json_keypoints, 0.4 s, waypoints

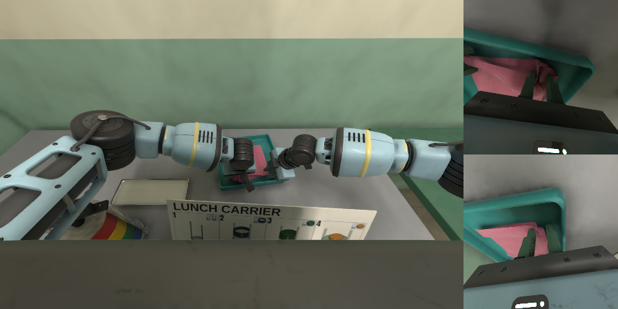R 488 -148 27, 18 31 -93, -96 -14 -24, 22. L 480 -22 26, 24 3 -97, -14 99 0, 22. Base. Head 0 52. Camera 154 0 572, 62 0 -78, 0 -100 0
{"right": {"points": [466.4, -185.9, 138.5, 508.8, -145.2, 31.7, 468.1, -151.1, 21.7]}, "left": {"points": [450.6, -25.4, 142.8, 477.0, -1.0, 26.5, 482.6, -42.1, 26.5]}, "base": [0.0, 0.0, 0.000], "head": [0.000, 0.902]}

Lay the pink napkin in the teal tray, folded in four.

{"right": {"points": [458.1, -186.9, 167.1, 502.6, -145.8, 60.9, 458.1, -152.3, 49.9]}, "left": {"points": [449.2, -6.0, 168.9, 474.6, 20.2, 52.3, 480.8, -24.9, 52.4]}, "base": [0.0, 0.2, 0.000], "head": [-0.002, 0.901]}
